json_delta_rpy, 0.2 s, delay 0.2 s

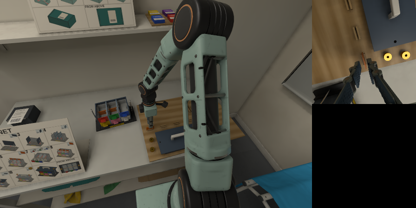R 452 56 78, 0 0 -100, -100 -5 0, 20. Base. Head -12 47. Camera -2 118 740, 66 -14 -73, -21 -98 0

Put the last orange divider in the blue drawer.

{"arm": {"position": {"x": 0.3, "y": -0.1, "z": -3.6}, "rotation": {"roll": 0.0, "pitch": -0.3, "yaw": -0.2}}}
